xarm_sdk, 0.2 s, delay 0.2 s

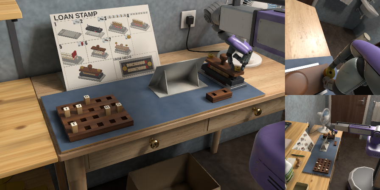R 630 -179 97, 0 0 -100, -65 -76 0, 5, tips 16 29 122, 16 64 122, 7 33 70, -8 29 64, -17 31 57. Base. Camera -188 558 566, 80 -33 -50, -38 -93 1
arm.set_servo_cartesian([630.2, -179.0, 96.5, -179.8, 0.1, -40.8])
arm.set_gripper_position(43)
arm.move_thumb(15.8, 28.6, 121.6)
arm.move_index(15.5, 63.8, 122.2)
arm.move_middle(6.7, 32.8, 70.2)
arm.move_ring(-8.0, 28.6, 64.3)
arm.move_little(-16.8, 31.2, 56.6)
base.move(0.0, 0.0, 0.0)

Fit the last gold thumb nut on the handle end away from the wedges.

arm.set_servo_cartesian([631.5, -177.8, 97.7, -179.6, -0.2, -27.8])
arm.set_gripper_position(55)
arm.move_thumb(15.8, 27.6, 121.6)
arm.move_index(15.5, 64.8, 122.2)
arm.move_middle(6.6, 32.3, 70.3)
arm.move_ring(-9.0, 28.6, 64.4)
arm.move_little(-17.8, 31.2, 56.6)
